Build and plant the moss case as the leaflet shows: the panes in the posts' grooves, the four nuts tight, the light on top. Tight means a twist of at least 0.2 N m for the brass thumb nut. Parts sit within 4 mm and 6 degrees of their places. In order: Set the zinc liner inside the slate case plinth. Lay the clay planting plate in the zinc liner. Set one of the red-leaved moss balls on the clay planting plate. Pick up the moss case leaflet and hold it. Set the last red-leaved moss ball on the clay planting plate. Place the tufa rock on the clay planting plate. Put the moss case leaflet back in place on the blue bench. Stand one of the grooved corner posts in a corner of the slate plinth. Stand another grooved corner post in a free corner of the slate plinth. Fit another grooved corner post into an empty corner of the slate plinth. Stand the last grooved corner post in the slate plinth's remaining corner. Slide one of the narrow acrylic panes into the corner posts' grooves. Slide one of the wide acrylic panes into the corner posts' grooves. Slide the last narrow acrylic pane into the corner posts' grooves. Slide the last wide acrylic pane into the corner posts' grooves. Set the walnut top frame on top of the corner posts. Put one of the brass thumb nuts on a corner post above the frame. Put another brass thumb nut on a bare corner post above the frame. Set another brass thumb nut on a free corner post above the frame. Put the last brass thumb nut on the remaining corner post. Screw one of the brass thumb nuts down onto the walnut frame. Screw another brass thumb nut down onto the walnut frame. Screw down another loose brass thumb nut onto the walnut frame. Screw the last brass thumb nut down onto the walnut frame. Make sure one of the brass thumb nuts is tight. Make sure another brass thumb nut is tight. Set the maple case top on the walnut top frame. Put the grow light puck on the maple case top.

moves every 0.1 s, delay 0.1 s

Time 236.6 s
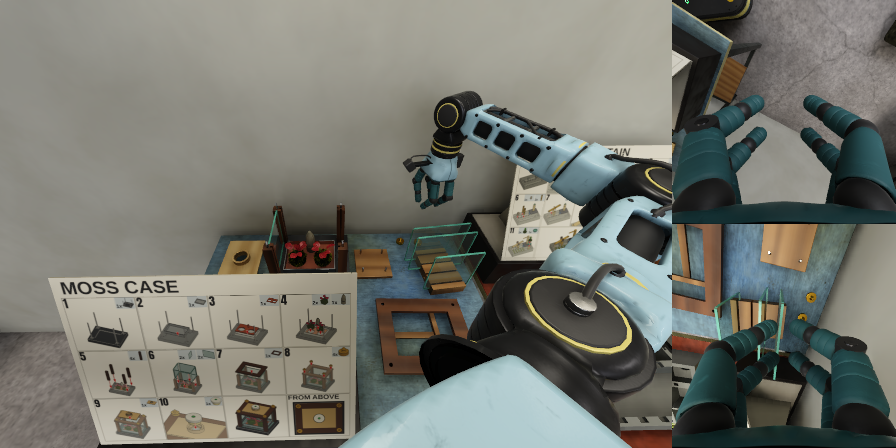C544 R561602376499600500478500598010t518487631i519513631m481513631r481487631e598553310 L361601244500600500416500446035t519526631i519474631m481474631r481526631e386545171 E461544

R521528501
R508521500
R502512499
R501504498500500500500
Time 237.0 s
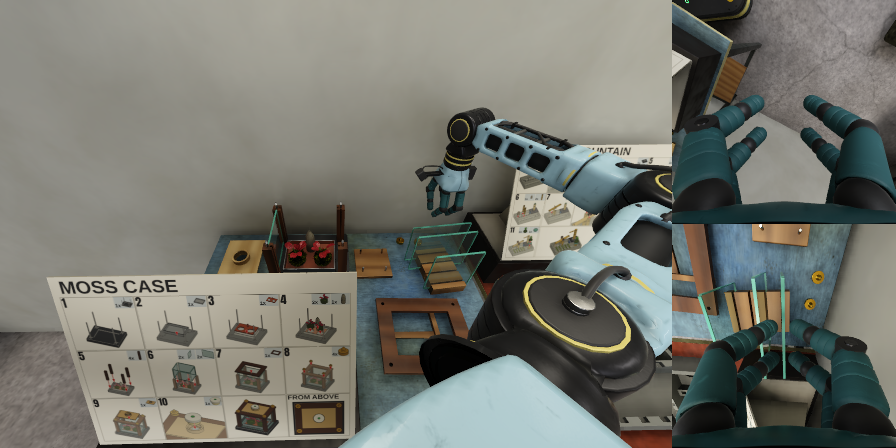C544 R568609376500600500488500599010t518487631i519513631m481513631r481487631e600553306 L361600244500600500416500446035t519526631i519474631m481474631r481526631e386545171 E461544

hold
hold
R500499499
hold
hold
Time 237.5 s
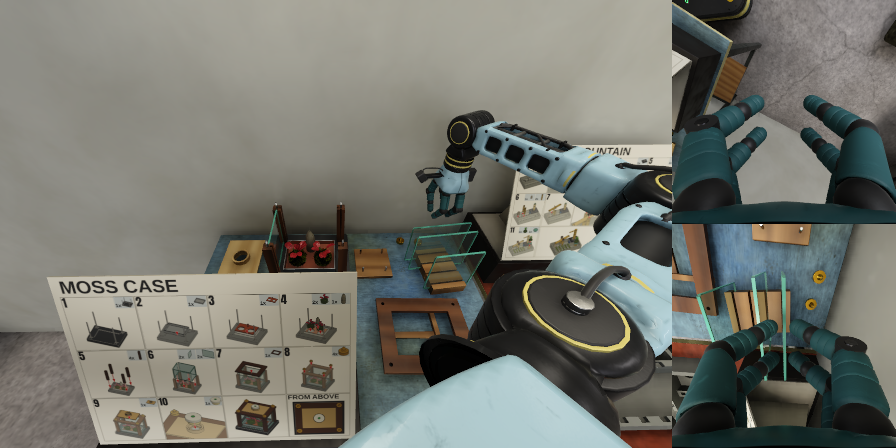C544 R569610376500600500488500599010t518487631i519513631m481513631r481487631e600553306 L361600244500600500416500446035t519526631i519474631m481474631r481526631e386545171 E461544

R498499499
R498499499
R498499499
hold
hold
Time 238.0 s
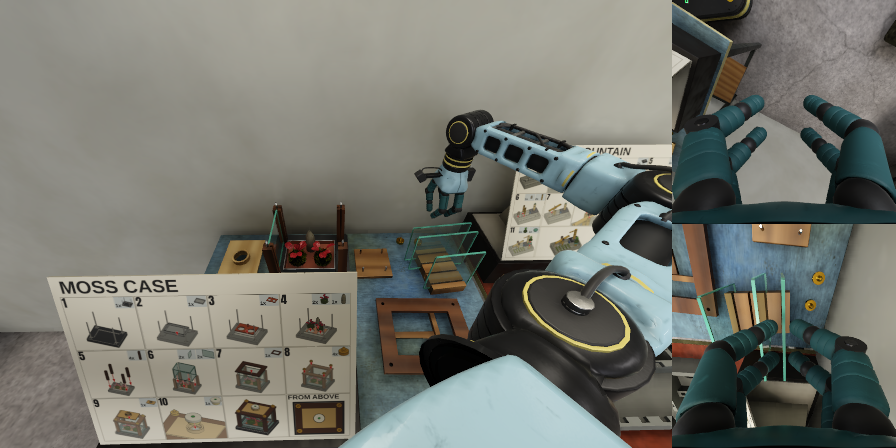C544 R568610376500600500488500599010t518487631i519513631m481513631r481487631e600553306 L361600244500600500416500446035t519526631i519474631m481474631r481526631e386545171 E461544

hold
R500506498
R501513498
R501517498
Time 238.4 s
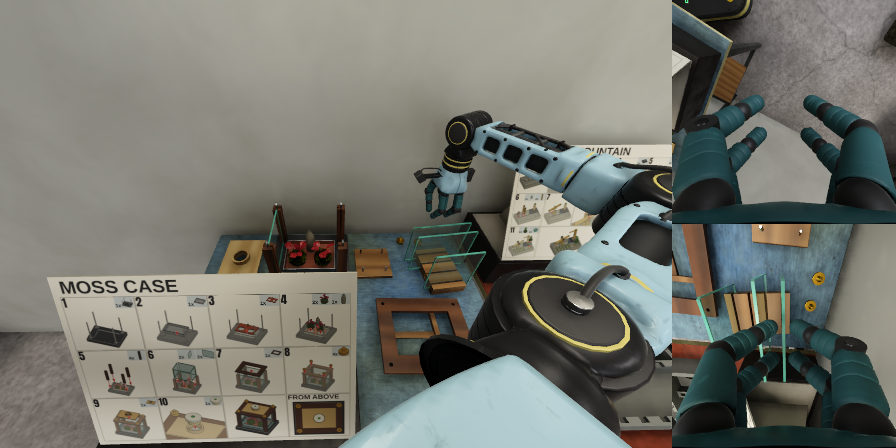C544 R568611376500600500488500599010t518487631i519513631m481513631r481487631e600553306 L361600244500600500416500446035t519526631i519474631m481474631r481526631e386545171 E461544

R501517498
R500516498
R500516498
R500516499
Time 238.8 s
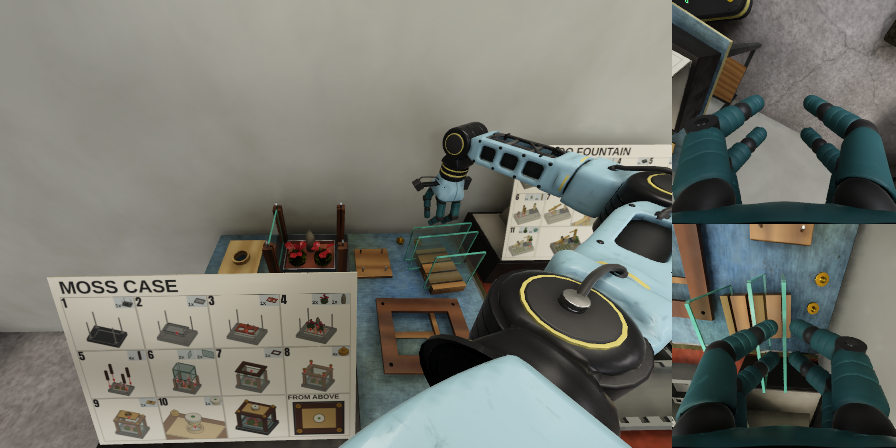C544 R568617376500600500488500599010t518487631i519513631m481513631r481487631e600553306 L361600244500600500416500446035t519526631i519474631m481474631r481526631e386545171 E461544

R500516499
R501516499
R501516499
R501516499
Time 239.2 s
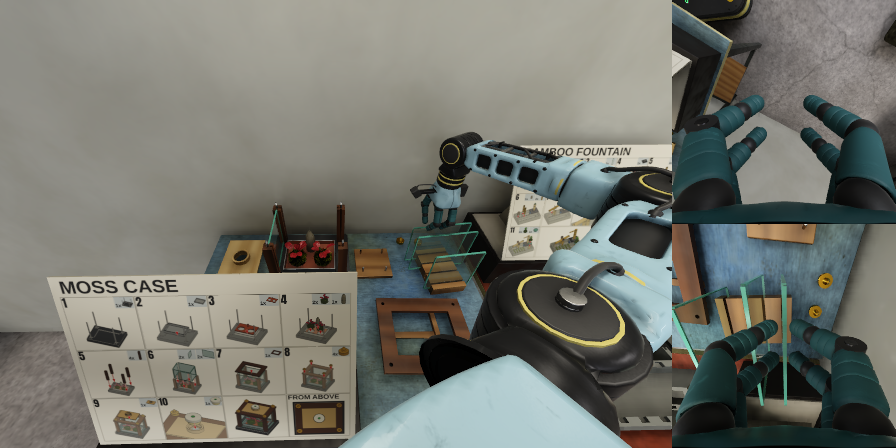C544 R568622376500600500488500599010t518487631i519513631m481513631r481487631e600553307 L361600244500600500416500446035t519526631i519474631m481474631r481526631e386545171 E461544

R500515499
R500511499
hold
hold
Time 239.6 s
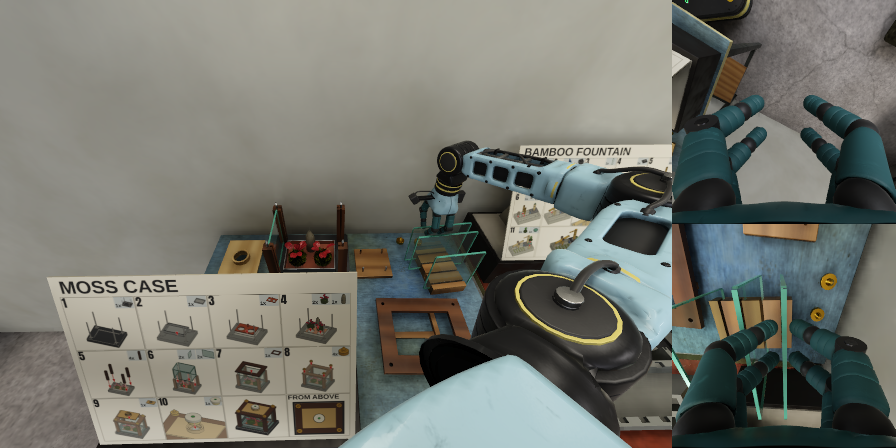C544 R568627376500600500488500599010t518487631i519513631m481513631r481487631e599553308 L361600244500600500416500446035t519526631i519474631m481474631r481526631e386545171 E461544

hold
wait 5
Rt500506500i500496501m500496501r500504501
hold
Rt500506500i500495500m500495500r500505500
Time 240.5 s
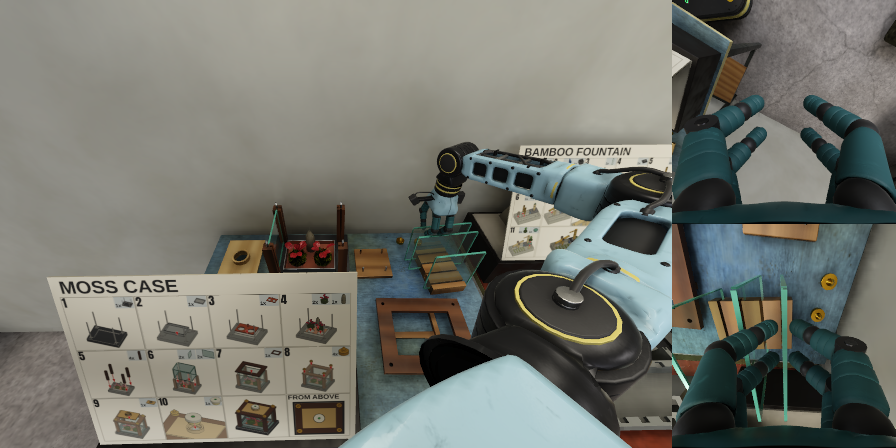C544 R568627376500600500488500599008t518488631i519512631m481512631r481488631e599553308 L361600244500600500416500446035t519526631i519474631m481474631r481526631e386545171 E461544

Rt500505500i500494500m500494500r500506500
Rt500505498i500492497m500492497r500508497
Rt500515491i500478487m500478487r500521488
Rt501523485i500467476m500466476r500532477
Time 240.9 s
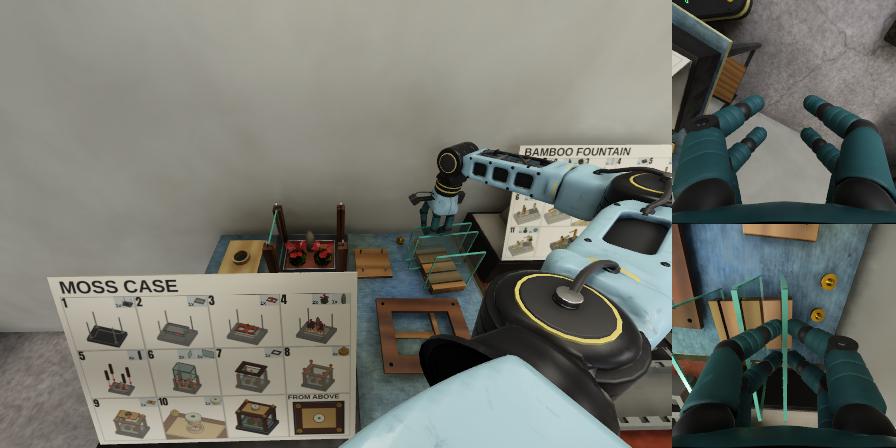C544 R568627376500600500488500599000t518493632i519509632m481508632r481492631e599553308 L361600244500600500416500446035t519526631i519474631m481474631r481526631e386545171 E461544

Rt500524484i500465473m500464473r500534474
Ri500466474m500465474r500533475
Rt500523485
R500497498
R501488498
R500476499
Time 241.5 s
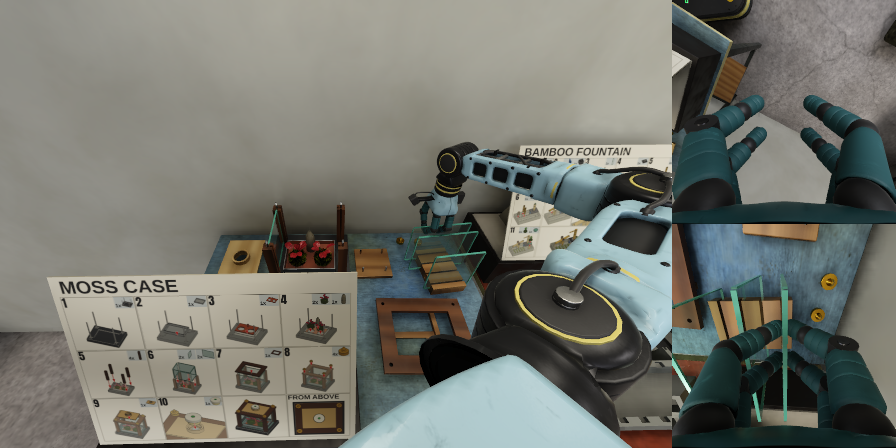C544 R568627376500600500488500599000t518494630i519507631m481507631r481494631e599553308 L361600244500600500416500446035t519526631i519474631m481474631r481526631e386545171 E461544

R499463499
R496453500
R486445501
R475440503
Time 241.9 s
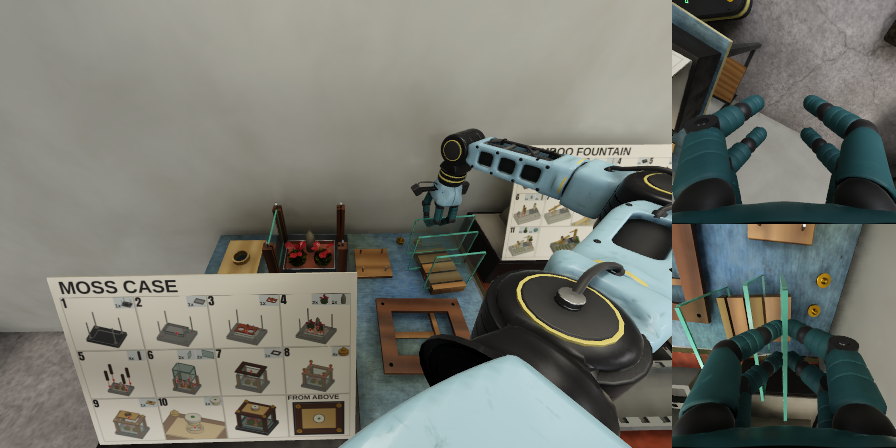C544 R568618376500600500488500599000t518494630i519507631m481507631r481494631e600553306 L361600244500600500416500446035t519526631i519474631m481474631r481526631e386545171 E461544

R463440504500501499500
R455441506
R451443506501502500500
R449445506e469497533
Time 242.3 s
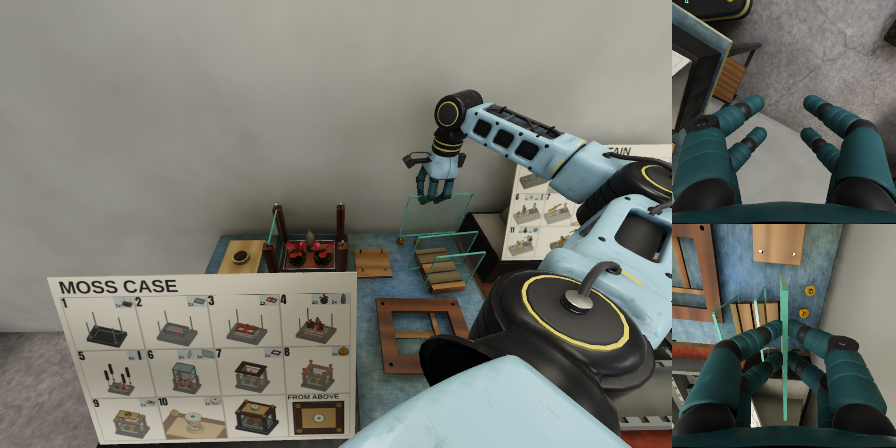C544 R558599377500600500489500599000t518494630i519507631m481507631r481494631e596552311 L361600244500600500416500446035t519526631i519474631m481474631r481526631e386545171 E461544

R446449503501502500500e465493532
R442454500e462490531
R437463495501502500500e461489530
R433472491501502500500e460490527
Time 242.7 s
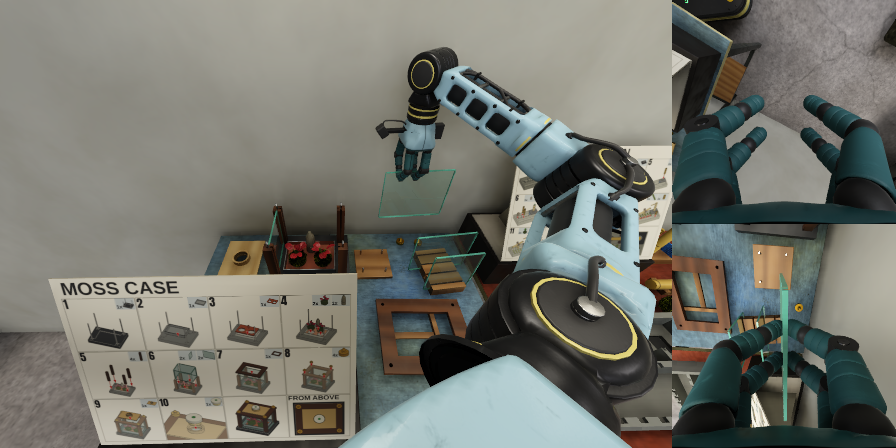C544 R540583379500600501490499600000t518494630i519507631m481507631r481494630e586552322 L361601244500600500416500446035t519526631i519474631m481474631r481526631e386545171 E461544

R430483487501502500500e461491523
R428491483501502500500
R429495479501502500500
R430495475501503501500
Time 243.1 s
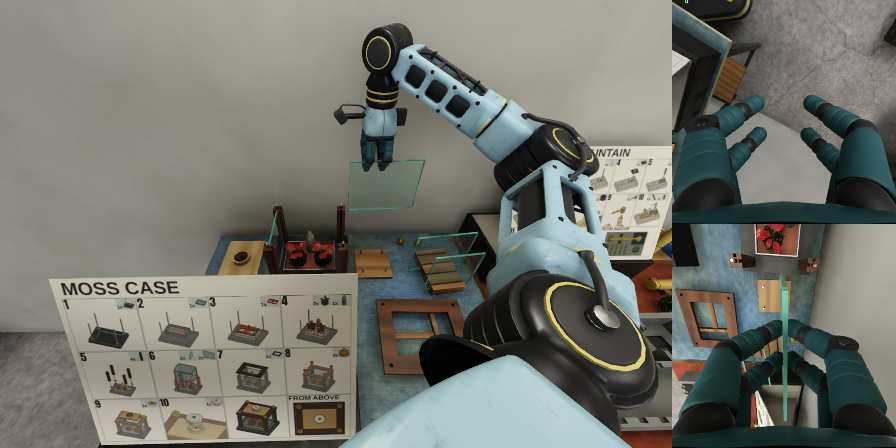C544 R518576376500600502493498600000t518494630i519507631m481507631r481494630e574549330 L361601244500600500416500446035t519526631i519474631m481474631r481526631e387545171 E461544

R432493471
R433491467501502501500e456488511
R436488462501502501500t500522486m500465473e458481507
R440488459e458476504
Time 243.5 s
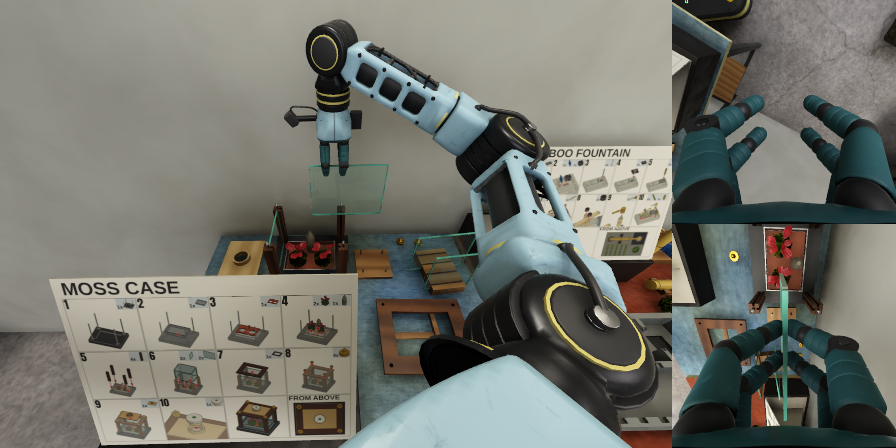C544 R495574368500600503495497600000t518494630i519507631m481507631r481494630e560547335 L361601244500600500416500446035t519526631i519474631m481474631r481526631e387545171 E461544

R445495460501502501500e461481502
R453506463500502501500e467489501
R468518474e479499501
R483525485e489507502
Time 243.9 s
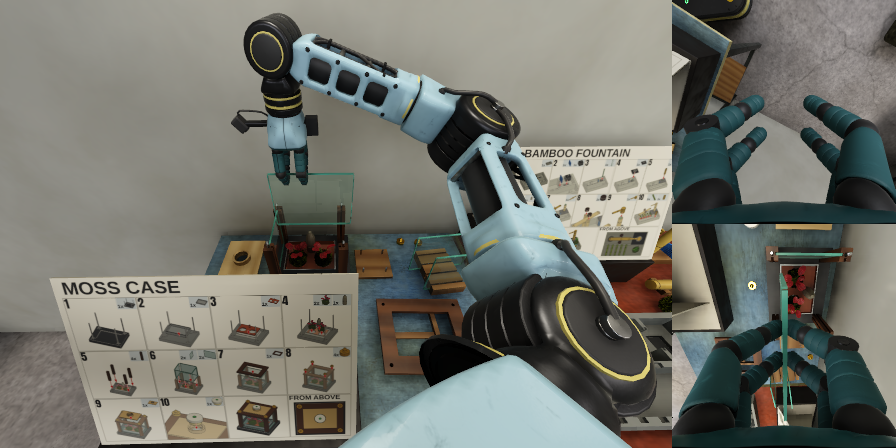C544 R476572355501600504498496600000t518494630i519507631m481507631r481494631e548540336 L361601244500600500416500446035t519526631i519474631m481474631r481526631e387545171 E461544

R495520494
R500512498
R502504499500500500500
hold
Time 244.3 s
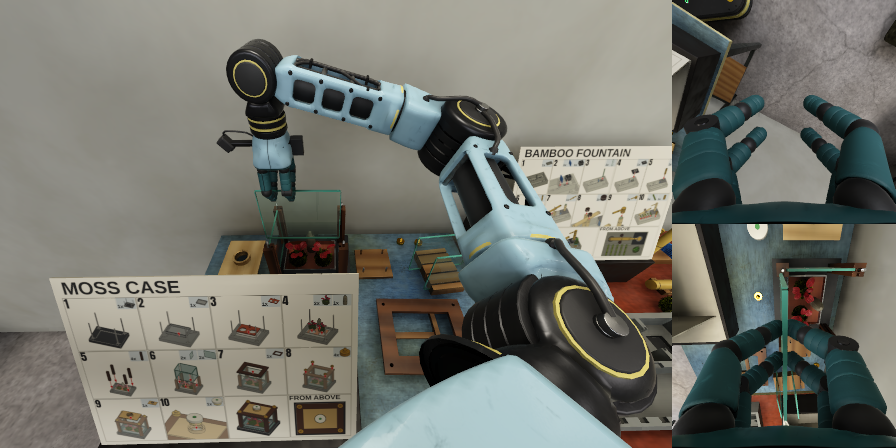C544 R472578351500600503498497600000t518494630i519507631m481507631r481494631e545542337 L361601244500600500416500446035t519526631i519474631m481474631r481526631e387545171 E461544

hold
hold
hold
R502499500
